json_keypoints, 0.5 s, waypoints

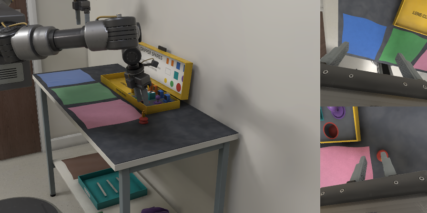R 520 -330 889, 26 4 -97, 13 -99 0, 34. L 541 329 1093, 0 0 -100, 0 -100 0, 110. Base. Camera -215 -1605 1436, 50 78 -36, 85 -53 2
{"right": {"points": [488.6, -334.4, 1004.5, 516.3, -303.5, 888.8, 523.1, -356.8, 888.6]}, "left": {"points": [540.7, 329.1, 1212.9, 540.6, 264.0, 1093.0, 540.6, 394.0, 1092.9]}, "base": [0.0, 0.0, 0.000]}

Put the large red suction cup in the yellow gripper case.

{"right": {"points": [478.4, -357.2, 1003.3, 506.3, -326.5, 887.5, 512.7, -379.9, 887.4]}, "left": {"points": [540.2, 329.7, 1212.9, 540.4, 264.8, 1092.9, 540.4, 394.8, 1092.9]}}
